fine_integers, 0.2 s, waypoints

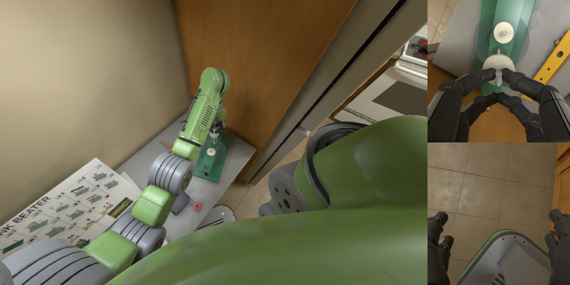R -171 -260 566, -40 -25 -88, -64 76 8, 126, tips 18 -74 147, 18 74 147, -18 74 147, -18 -74 147. L 464 -162 1110, 1 0 -100, 45 89 0, 2, tips 19 9 146, 18 -10 146, -18 -6 146, -18 4 146. Base. Head -20 60. Camera 94 -24 1661, 47 -17 -87, -34 -94 0
-17145,-26033,56572,9389,-24833,1258,12610,1842,-7385,14667,1842,7368,14672,-1842,7368,14672,-1842,-7367,14672,46439,-16239,111043,7308,30462,-41,222,1856,854,14593,1842,-968,14589,-1842,-593,14553,-1842,441,14564,0,0,0,-3483,10482

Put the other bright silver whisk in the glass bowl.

-17134,-26050,56565,9385,-24827,1274,12610,1842,-7381,14668,1842,7362,14675,-1842,7362,14674,-1842,-7362,14675,46471,-16193,110491,7185,30539,51,0,1855,-567,13888,1842,1217,13500,-1842,1351,13471,-1842,-1556,13452,9,25,2,-3478,10477
